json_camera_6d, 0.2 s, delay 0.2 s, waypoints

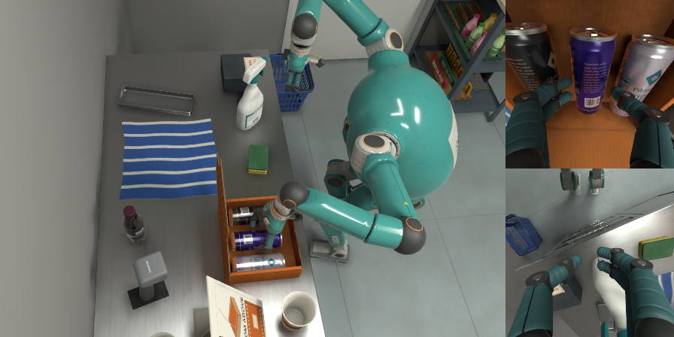R 130 -278 1517, -7 53 85, -22 82 -53, 22, tips 0 -20 145, 12 19 146, -12 19 146. L 16 192 1348, -37 54 76, 13 84 -53, 58, tips 0 40 145, 12 -34 147, -12 -34 147. Base. Camera 1307, 7 -53 -85
{"right": {"position": [0.130, -0.278, 1.517], "rotation": [0.972, 0.227, -0.060, -0.224, 0.820, -0.527], "gripper": 0.022, "thumb": [0.000, -0.020, 0.145], "index": [0.012, 0.019, 0.146], "middle": [-0.012, 0.019, 0.146]}, "left": {"position": [0.016, 0.192, 1.348], "rotation": [0.920, 0.096, 0.380, 0.132, 0.837, -0.531], "gripper": 0.058, "thumb": [0.000, 0.040, 0.145], "index": [0.012, -0.034, 0.147], "middle": [-0.012, -0.034, 0.147]}, "base": [0.000, 0.000, 0.000]}

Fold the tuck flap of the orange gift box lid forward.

{"right": {"position": [0.130, -0.278, 1.517], "rotation": [0.972, 0.227, -0.060, -0.224, 0.820, -0.527], "gripper": 0.022, "thumb": [0.000, -0.020, 0.145], "index": [0.012, 0.019, 0.146], "middle": [-0.012, 0.019, 0.146]}, "left": {"position": [0.042, 0.134, 1.292], "rotation": [0.921, 0.106, 0.375, 0.121, 0.838, -0.532], "gripper": 0.060, "thumb": [0.000, 0.039, 0.145], "index": [0.012, -0.038, 0.147], "middle": [-0.012, -0.038, 0.147]}, "base": [0.000, 0.000, 0.000]}
